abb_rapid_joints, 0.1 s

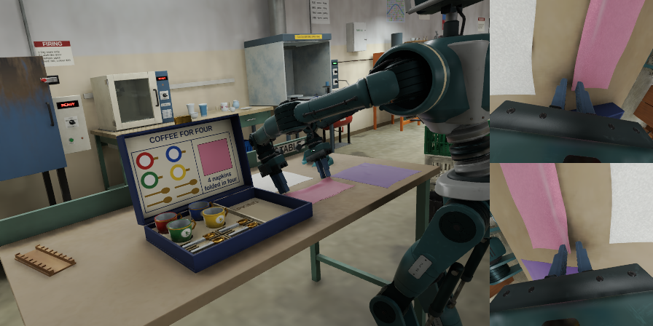R joints 79 -1 -113 41 -58 82 -50, 480 -6 26, -43 12 -90, 90 -4 -44, 18. L joints 74 27 -96 52 -78 92 -67, 494 227 27, -44 -8 -90, -90 4 43, 18. Torso joints 421. Base. Camera -376 1125 449, 75 -62 -24, -66 -75 -10
T_ROB_R: MoveAbsJ [78.7,-1.1,-112.8,41.2,-57.7,81.8,-49.8], vmax, fine, tool0;
T_ROB_R: g_MoveTo 18.0;
T_ROB_L: MoveAbsJ [73.7,27.2,-96.0,52.5,-78.1,92.1,-66.7], vmax, fine, tool0;
T_ROB_L: g_MoveTo 18.0;
Set_torso [420.9];
Set_base [0.0,0.0,0.0];

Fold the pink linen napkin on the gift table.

T_ROB_R: MoveAbsJ [78.7,-2.2,-112.5,38.1,-57.7,83.0,-51.3], vmax, fine, tool0;
T_ROB_L: MoveAbsJ [74.1,25.8,-95.8,49.7,-78.2,92.4,-68.0], vmax, fine, tool0;
Set_base [0.0,0.1,0.0];
